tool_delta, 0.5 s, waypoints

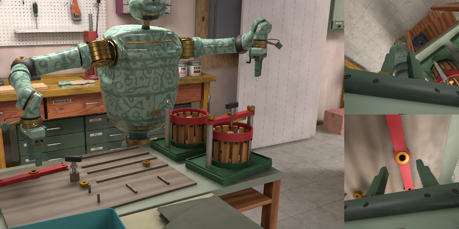R -470 497 1212, 0 100 -1, -64 1 77, 58. L 401 269 1730, 0 100 1, -45 0 -89, 24. Base. Camera 570, 0 26 96, 100 -1 0

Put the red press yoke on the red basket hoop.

R509504549498500502500 L500500500 B500500500
